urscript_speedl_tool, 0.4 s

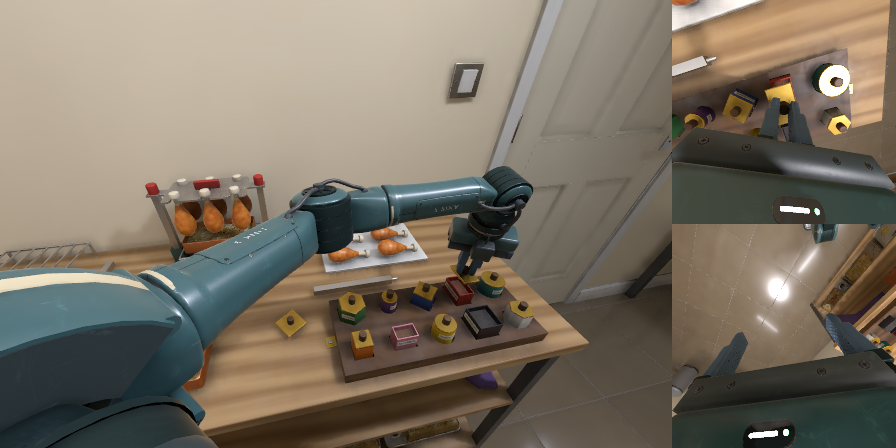R 499 193 -65, 0 100 0, -83 0 56, 110. L 283 405 422, 5 99 16, 95 0 -30, 14. Base. Head 34 34. Camera 523, 0 57 82, 100 0 0

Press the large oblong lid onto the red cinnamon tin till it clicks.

speedl(in_tool([0.000, 0.000, 0.000, 0.00, 0.00, 0.00]), a=5) # right
rq_move(0) # right
speedl(in_tool([0.002, 0.004, 0.001, 0.00, 0.00, 0.00]), a=5) # left
rq_move(254) # left
set_base([0.000, 0.000, 0.000])
set_head([0.00, 0.00])
